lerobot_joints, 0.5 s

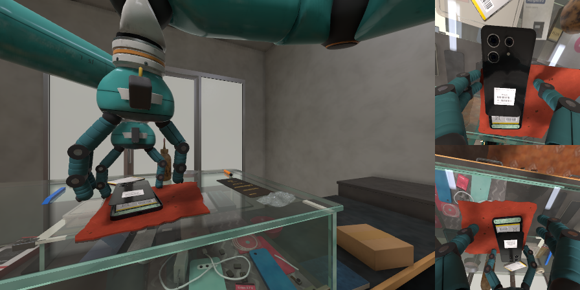R joints 113 43 -83 104 98 -80 -15, 435 -8 63, 21 4 -98, -15 99 1, 100, tips 0 -59 146, 12 58 147, -12 58 147. L joints 106 21 -84 44 -76 90 -37, 579 15 18, 0 0 -100, 16 -99 0, 89, tips 0 54 145, 12 -53 147, -12 -52 146. Torso joints 484. Base. Head -22 0. Camera 191 -34 113, 92 -38 0, -38 -92 0
{"right_j1.pos": 113.4, "right_j2.pos": 43.1, "right_j3.pos": -82.8, "right_j4.pos": 103.6, "right_j5.pos": 98.1, "right_j6.pos": -79.6, "right_j7.pos": -14.5, "right_grip.pos": 79, "right_thumb_x.pos": 0.0, "right_thumb_y.pos": -58.7, "right_thumb_z.pos": 145.6, "right_index_x.pos": 11.5, "right_index_y.pos": 58.1, "right_index_z.pos": 146.9, "right_middle_x.pos": -11.5, "right_middle_y.pos": 58.1, "right_middle_z.pos": 146.5, "left_j1.pos": 106.4, "left_j2.pos": 21.2, "left_j3.pos": -83.6, "left_j4.pos": 44.0, "left_j5.pos": -76.3, "left_j6.pos": 89.7, "left_j7.pos": -37.0, "left_grip.pos": 71, "left_thumb_x.pos": 0.0, "left_thumb_y.pos": 53.5, "left_thumb_z.pos": 145.3, "left_index_x.pos": 11.5, "left_index_y.pos": -52.8, "left_index_z.pos": 146.5, "left_middle_x.pos": -11.5, "left_middle_y.pos": -52.4, "left_middle_z.pos": 146.3, "t1.pos": 484.2, "forward.pos": 0.0, "left.pos": 0.0, "turn_left.pos": 0.0, "pan.pos": -22.4, "tilt.pos": 0.0}

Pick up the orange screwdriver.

{"right_j1.pos": 113.3, "right_j2.pos": 43.1, "right_j3.pos": -82.8, "right_j4.pos": 103.6, "right_j5.pos": 98.1, "right_j6.pos": -79.6, "right_j7.pos": -14.5, "right_grip.pos": 79, "right_thumb_x.pos": 0.0, "right_thumb_y.pos": -58.3, "right_thumb_z.pos": 145.5, "right_index_x.pos": 11.5, "right_index_y.pos": 57.6, "right_index_z.pos": 146.7, "right_middle_x.pos": -11.5, "right_middle_y.pos": 58.5, "right_middle_z.pos": 146.4, "left_j1.pos": 108.4, "left_j2.pos": 23.3, "left_j3.pos": -82.7, "left_j4.pos": 47.5, "left_j5.pos": -75.4, "left_j6.pos": 91.6, "left_j7.pos": -34.6, "left_grip.pos": 70, "left_thumb_x.pos": 0.0, "left_thumb_y.pos": 52.9, "left_thumb_z.pos": 145.5, "left_index_x.pos": 11.5, "left_index_y.pos": -51.7, "left_index_z.pos": 146.4, "left_middle_x.pos": -11.5, "left_middle_y.pos": -52.9, "left_middle_z.pos": 146.2, "t1.pos": 484.2, "forward.pos": -0.1, "left.pos": 0.1, "turn_left.pos": 0.0, "pan.pos": -22.4, "tilt.pos": 0.0}
